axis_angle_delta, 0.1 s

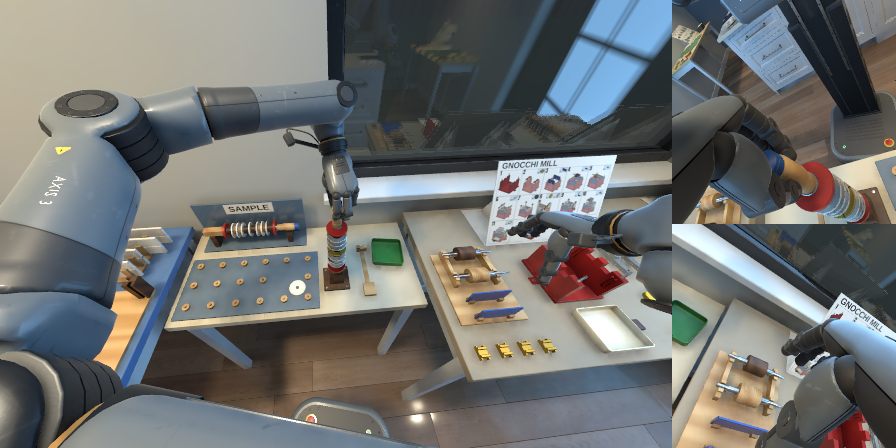R 453 -343 339, 0 0 -100, 100 0 0, 96, tips 17 -13 122, 29 106 123, 6 107 125, -18 107 121. L 526 70 331, 1 1 -100, 86 51 1, 18, tips 15 -28 123, 25 -62 125, 6 -64 124, -13 -40 61. Head 8 47. Camera 129 12 715, 67 10 -73, 15 -99 0

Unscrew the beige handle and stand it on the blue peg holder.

right position: 0.0 0.0 0.0; rotation: -0.98 -0.05 0.19 0.1
left position: 0.0 0.0 0.0; rotation: -0.02 0.00 1.00 30.0; gripper: 0.4; thumb: 0.5 -2.8 -1.0; index: -0.1 1.5 -0.5; middle: 0.0 1.2 -0.5; ring: 0.0 -0.1 -0.3
